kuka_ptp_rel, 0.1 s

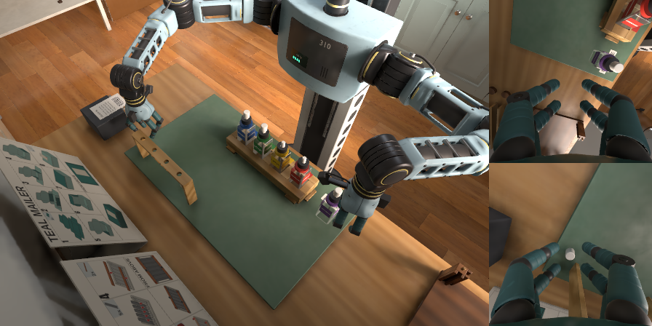R joints 91 47 -100 74 -87 81 87, 561 -306 871, 0 0 -100, -50 86 0, 32, tips 18 -24 132, 19 24 131, -19 24 131, -19 -24 131. L joints 113 75 -97 105 -80 103 -128, 432 363 1026, -1 0 -100, -94 -35 0, 30, tips 19 24 131, 19 -23 131, -19 -23 131, -19 23 131. Torso joints 652. Base. Camera 803 404 1659, -40 -40 -83, -71 70 1

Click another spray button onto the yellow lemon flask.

R: PTP_REL {A1 -0.98, A2 -0.29, A3 -0.23, A4 -0.55, A5 -0.28, A6 -1.07, A7 -0.20}
R: GRIP(31.7)
L: GRIP(30.9)
